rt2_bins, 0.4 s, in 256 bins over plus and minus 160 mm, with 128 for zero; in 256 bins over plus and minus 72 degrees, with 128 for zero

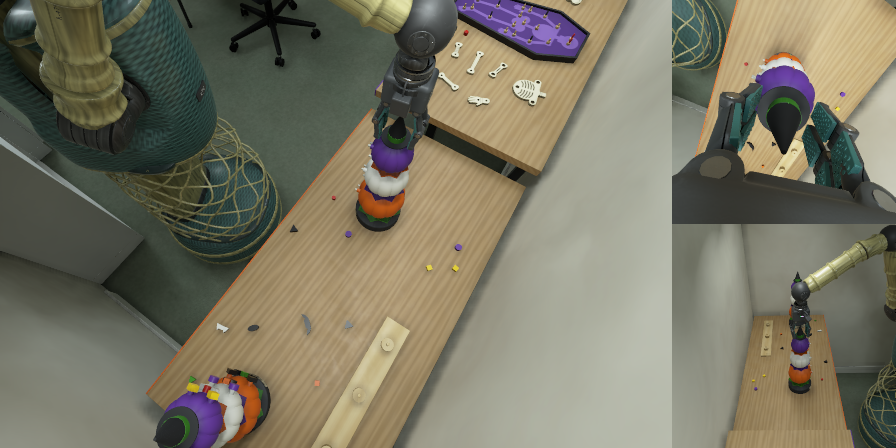R 749 -200 393, 0 0 -100, 96 -26 0, 60. Base. Camera 695 -649 947, -7 38 -92, 99 15 -1

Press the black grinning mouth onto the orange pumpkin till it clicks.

0 128 127 151 128 128 128 119 128 128 128
